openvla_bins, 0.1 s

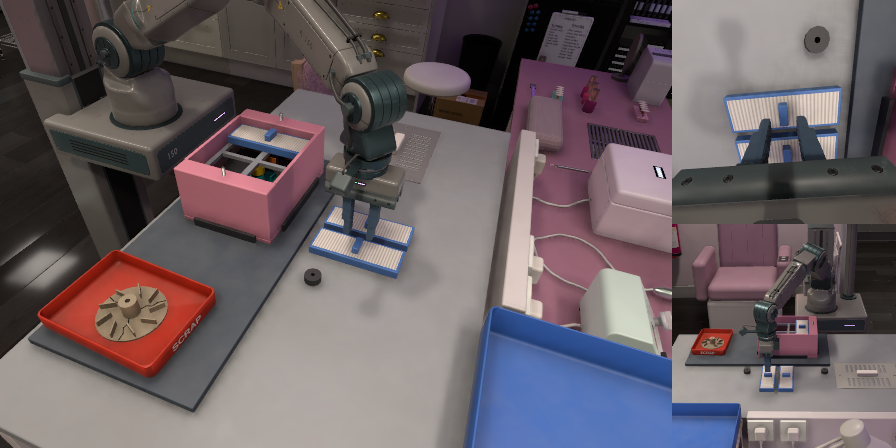R 39 7 725, -5 75 66, -93 -27 24, 29. Base. Camera 1399, 5 -76 -65

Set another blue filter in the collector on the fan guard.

128 132 132 128 128 128 66 128 128 128
